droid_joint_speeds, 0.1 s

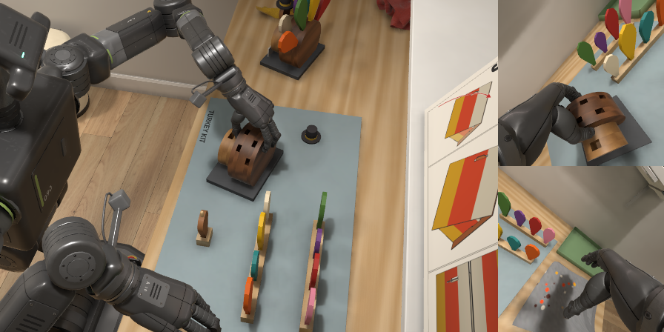R joints 122 65 -72 110 -94 97 -136, 464 -301 291, 0 0 -100, 100 0 0, 96, tips 15 -12 123, 21 106 124, 4 106 125, -13 107 122, -28 104 102. L joints 92 61 -67 122 70 -79 43, 487 216 126, 0 0 -100, -96 28 0, 54, tips 18 -12 125, 23 -81 126, 6 -81 126, -10 -43 56, -22 -42 51. Torso joints 183. Base. Camera 635 -600 1073, -12 61 -78, 98 19 0

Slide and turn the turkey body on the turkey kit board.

[0.00, 0.00, 0.00, 0.00, 0.00, 0.00, 0.00, 0.00, 0.000, 0.000, 0.000, 0.000, 0.000, 0.000, 0.000, 0.000, 0.000, 0.000, 0.000, 0.000, 0.000, 0.000, 0.000, 0.00, 0.00, 0.00, 0.00, 0.00, 0.00, 0.00, 0.43, -0.001, 0.022, 0.000, 0.000, -0.012, -0.009, 0.000, -0.021, 0.000, 0.000, 0.000, 0.000, 0.000, 0.000, 0.000, 0.000, 0.000, 0.000, 0.00]
